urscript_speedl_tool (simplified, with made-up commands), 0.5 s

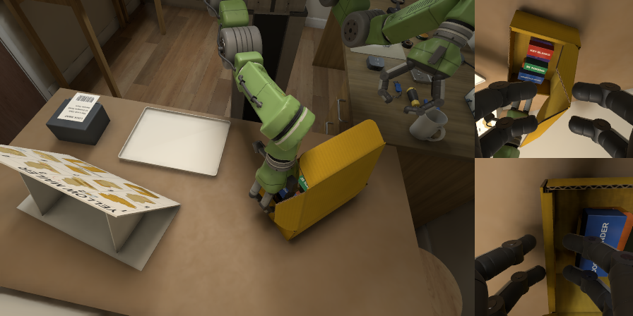R 122 568 267, 7 99 -12, 85 0 53, 25, tips 18 -24 146, 18 17 146, -18 17 146, -18 -17 146. L 382 387 416, -35 85 -40, 75 0 -66, 30, tips 19 23 130, 18 -23 131, -18 -23 131, -18 23 131. Base. Camera 642, 5 82 56, 100 -6 0

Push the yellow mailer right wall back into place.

right: speedl(in_tool([0.005, -0.001, 0.040, 0.00, -0.01, 0.00]), a=5)
right: rq_move(211)
right: set_thumb([-0.001, 0.009, 0.000])
right: set_index([0.000, -0.008, 0.001])
right: set_middle([0.000, -0.007, 0.002])
right: set_ring([0.000, 0.003, 0.000])
left: speedl(in_tool([0.000, 0.000, 0.000, 0.00, 0.00, 0.00]), a=5)
left: rq_move(194)
left: set_thumb([0.000, 0.000, 0.000])
left: set_index([0.000, 0.000, 0.000])
left: set_middle([0.000, 0.000, 0.000])
left: set_ring([0.000, 0.000, 0.000])
set_base([0.000, 0.000, 0.000])
